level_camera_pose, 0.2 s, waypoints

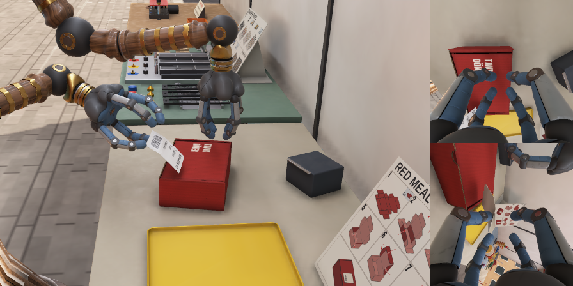R -150 500 1183, 88 34 -34, 9 -81 -58, 62, tips 0 -41 179, 41 0 179, 0 41 179, -41 0 179. L 30 558 1336, 1 100 0, 77 -1 64, 38, tips 0 29 179, 28 0 179, 0 -29 179, -28 0 179. Base. Camera 705, 1 41 91, 100 -3 0
R463625546588534466509419442062t500500500i500500500m500500500r500500500 L507639584501600500577499564038t500500500i500500500m500500500r500500500 B500500500

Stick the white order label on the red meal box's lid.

R468624550588532465511415448062 L511640584501600500578499563039
